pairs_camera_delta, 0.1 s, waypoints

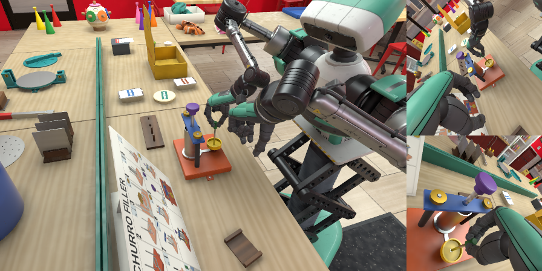R 44 -44 924, -7 76 65, -94 -27 22, 4, tips 15 36 124, 24 53 125, 6 58 126, -10 43 56, -22 42 51. L 107 19 586, -4 79 62, 33 59 -74, 30, tips 15 -24 125, 24 -69 125, 7 -69 125, -10 -40 66, -21 -39 60. Base. Camera 690, 4 -78 -62

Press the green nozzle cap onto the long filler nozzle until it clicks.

R: position x=+0 y=+1 z=+0 grip=+2 thumb thumb_x=+0 thumb_y=-1 thumb_z=+0 index index_x=+0 index_y=+1 index_z=+0 middle middle_x=+0 middle_y=+1 middle_z=+0 ring ring_x=+0 ring_y=+0 ring_z=+0 little little_x=+0 little_y=+0 little_z=+0 | L: position x=+0 y=+0 z=+0 rotation rx=+0.3 ry=-0.3 rz=-0.3 grip=+1 thumb thumb_x=+0 thumb_y=+0 thumb_z=+0 index index_x=+0 index_y=+0 index_z=+0 ring ring_x=+0 ring_y=+0 ring_z=+0 little little_x=+0 little_y=+0 little_z=+0 | base forward=+0 left=+0 turn_left=+0.0
